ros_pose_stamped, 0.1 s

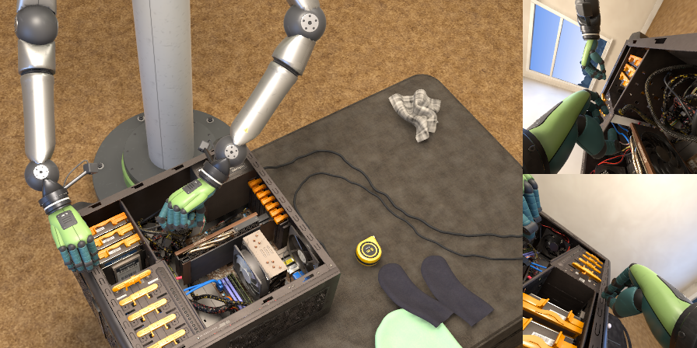R 704 -129 678, 37 24 -90, 78 44 44, 0, tips 11 46 120, 22 48 125, 3 54 126, -13 51 122, -27 53 110. L 618 64 665, 52 -6 -85, -34 90 -27, 17, tips 17 -24 106, 17 -70 108, 7 -44 74, -10 -40 66, -21 -39 59. Camera 1533 134 2211, -57 6 -82, 3 100 5
right_pose: {position: {x: 0.7037, y: -0.1288, z: 0.6783}, orientation: {x: 0.488, y: 0.843, z: 0.203, w: 0.104}}
right_gripper: {position: 0.0000}
right_thumb: {thumb_x: 0.0110, thumb_y: 0.0462, thumb_z: 0.1201}
right_index: {index_x: 0.0222, index_y: 0.0483, index_z: 0.1250}
right_middle: {middle_x: 0.0035, middle_y: 0.0539, middle_z: 0.1263}
right_ring: {ring_x: -0.0125, ring_y: 0.0507, ring_z: 0.1215}
right_little: {little_x: -0.0272, little_y: 0.0533, little_z: 0.1095}
left_pose: {position: {x: 0.6178, y: 0.0642, z: 0.6652}, orientation: {x: -0.205, y: 0.940, z: -0.090, w: 0.256}}
left_gripper: {position: 0.0173}
left_thumb: {thumb_x: 0.0169, thumb_y: -0.0244, thumb_z: 0.1063}
left_index: {index_x: 0.0170, index_y: -0.0697, index_z: 0.1079}
left_middle: {middle_x: 0.0065, middle_y: -0.0436, middle_z: 0.0741}
left_ring: {ring_x: -0.0100, ring_y: -0.0401, ring_z: 0.0659}
left_little: {little_x: -0.0211, little_y: -0.0391, little_z: 0.0593}

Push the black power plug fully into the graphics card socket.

right_pose: {position: {x: 0.7037, y: -0.1290, z: 0.6783}, orientation: {x: 0.488, y: 0.843, z: 0.203, w: 0.104}}
right_thumb: {thumb_x: 0.0111, thumb_y: 0.0460, thumb_z: 0.1208}
right_index: {index_x: 0.0229, index_y: 0.0474, index_z: 0.1251}
right_middle: {middle_x: 0.0040, middle_y: 0.0514, middle_z: 0.1250}
right_little: {little_x: -0.0271, little_y: 0.0534, little_z: 0.1095}
left_pose: {position: {x: 0.6046, y: 0.0585, z: 0.6692}, orientation: {x: -0.169, y: 0.934, z: -0.155, w: 0.273}}
left_thumb: {thumb_x: 0.0170, thumb_y: -0.0242, thumb_z: 0.1061}
left_index: {index_x: 0.0167, index_y: -0.0692, index_z: 0.1072}
left_middle: {middle_x: 0.0065, middle_y: -0.0437, middle_z: 0.0740}
left_ring: {ring_x: -0.0100, ring_y: -0.0402, ring_z: 0.0662}
left_little: {little_x: -0.0209, little_y: -0.0392, little_z: 0.0594}
